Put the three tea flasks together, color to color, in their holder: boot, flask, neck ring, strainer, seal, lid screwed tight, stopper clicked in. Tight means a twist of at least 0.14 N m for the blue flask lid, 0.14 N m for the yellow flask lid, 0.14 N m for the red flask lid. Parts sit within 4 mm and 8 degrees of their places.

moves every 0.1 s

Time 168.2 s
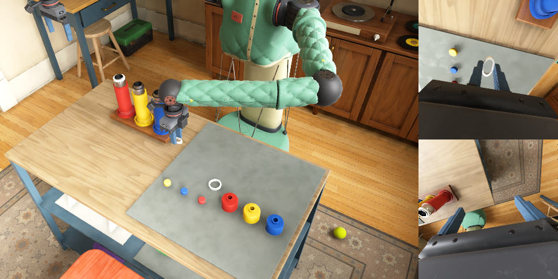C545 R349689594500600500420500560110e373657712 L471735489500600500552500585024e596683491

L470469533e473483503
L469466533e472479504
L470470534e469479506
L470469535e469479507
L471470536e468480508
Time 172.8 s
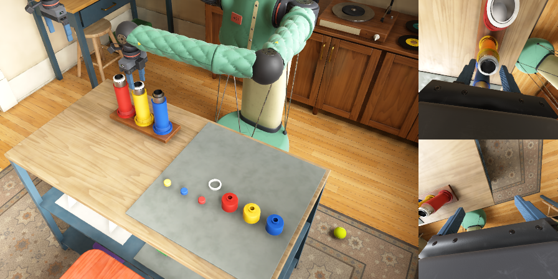C545 R349689594500600500420500560110e374658711 L431714544500600500552500585054e549670503

L500504499
hold
hold
hold
L500496498
L502490497
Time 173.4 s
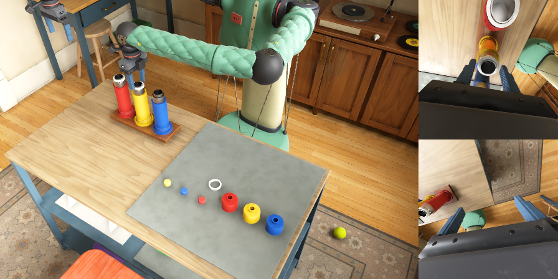C545 R349689593500600500420500560110e374658711 L431714544500600500552500585054e549670503

L508482490
L516479481500500500508
L526482469
L533490461e538492487
L536499456e541495487
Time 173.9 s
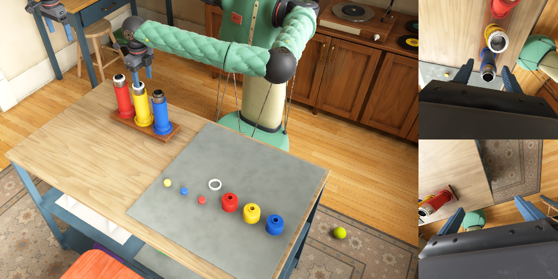C545 R349689593500600500420500560110e374658711 L441705533500600500552501585062e561667499

L536506456e543501487
L535514458e542507488
L535518457e543508489
L534522459e541509491
L534524458e542510492
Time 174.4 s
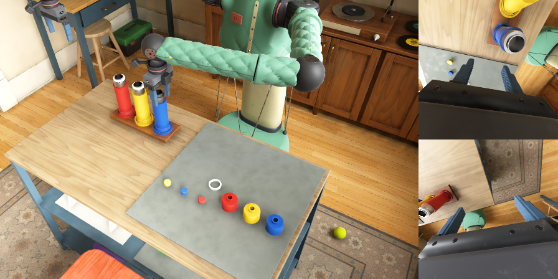C545 R349689594500600500420500560110e374658712 L458710514500600500552501585062e583672493

L533525459e539510494
L533526459e540511495
L533528461e537510497
L532527462e536509498
L533529460e538510499
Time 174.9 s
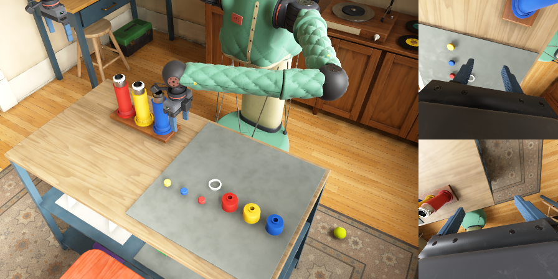C545 R349689594500600500420500560110e374659711 L478725492500600500552500585062e602679491

L532528461
L532531462
L532532461
L530532462e530509502
L531534462e529508502
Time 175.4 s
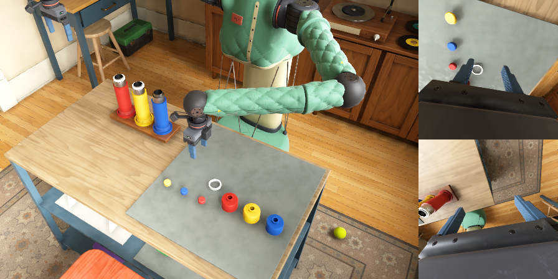C545 R349689593500600500420500560110e374659711 L495739473500600500552500585062e617686491

L529533465e526507503
L527535468
L520532474
L514531482
L507523490
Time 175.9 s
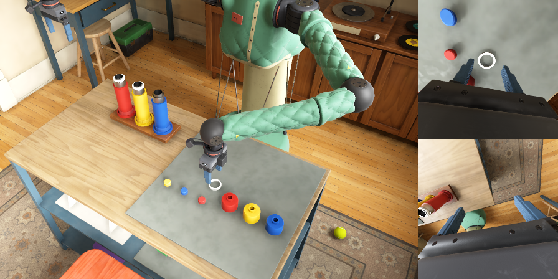C545 R349689593500600500420500560110e374658712 L507755459500600500552500585062e625692493

L503516495
L500510499
L500506499
hold
hold
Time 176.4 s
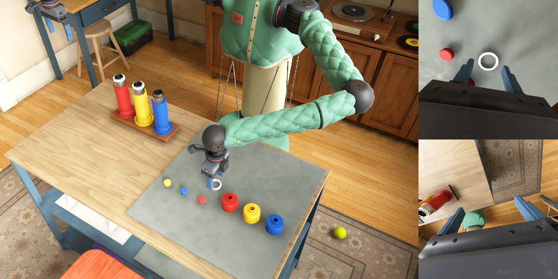C545 R349689593500600500420500560110e374658712 L508760458500600499552500585062e626694493

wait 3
L499503499
hold
hold
L500502499
hold
L500503499
L500506499
L500510499
